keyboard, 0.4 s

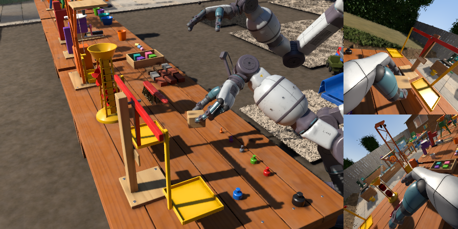R 133 368 1417, -50 42 -76, -83 2 56, 119, tips 21 -14 152, 30 130 154, 6 130 155. L 75 547 936, -82 57 -7, -9 -1 100, 28, tips 21 -24 153, 22 -89 155, 9 -56 79. Camera 694, -2 50 86, 100 3 0

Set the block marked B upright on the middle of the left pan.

L> d9 r3 s94 q9 x15
